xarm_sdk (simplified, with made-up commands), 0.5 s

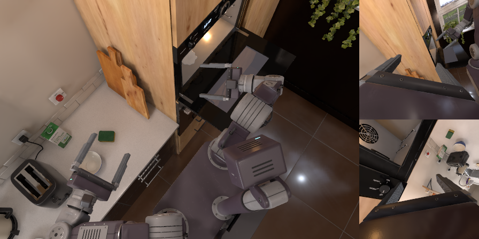R 287 -323 651, 88 38 -29, -47 62 -63, 106. L 335 105 795, 33 -93 -18, -77 -16 -62, 110. Camera 41 129 1554, 23 -28 -93, -79 -61 -1
right.set_servo_cartesian([286.6, -322.9, 651.0, -114.9, 46.4, -85.3])
right.set_gripper_position(819)
left.set_servo_cartesian([335.0, 105.0, 794.5, -105.9, -49.7, -147.9])
left.set_gripper_position(850)

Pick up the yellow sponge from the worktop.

right.set_servo_cartesian([329.1, -275.4, 589.2, -120.0, 30.5, -73.8])
right.set_gripper_position(796)
left.set_servo_cartesian([335.3, 105.0, 794.3, -105.8, -49.8, -148.0])
